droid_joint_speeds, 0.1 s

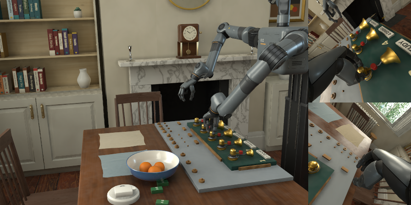R joints 77 91 -124 119 8 -26 101, 505 -321 182, -1 0 -100, 100 4 -1, 31, tips 17 23 123, 26 71 125, 6 71 124, -13 40 67. L joints 70 53 -115 89 -27 16 87, 471 77 87, 1 1 -100, -13 99 0, 17, tips 17 -30 123, 25 -65 124, 6 -63 124, -13 -42 57. Torso joints 763. Base. Camera 1011 1602 654, -14 -96 -24, -99 15 -3

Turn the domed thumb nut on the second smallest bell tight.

[0.00, 0.00, 0.00, 0.00, 0.00, 0.00, 0.00, 0.68, 0.000, 0.000, 0.000, 0.000, 0.000, 0.000, 0.000, 0.000, 0.000, 0.000, 0.000, 0.000, 0.09, -0.61, 0.08, -1.02, -0.22, 1.75, -1.32, 0.97, 0.000, 0.000, 0.000, 0.000, 0.000, 0.000, 0.000, 0.000, 0.000, 0.000, 0.000, 0.000, 0.000, 0.000, 0.000, 0.00]
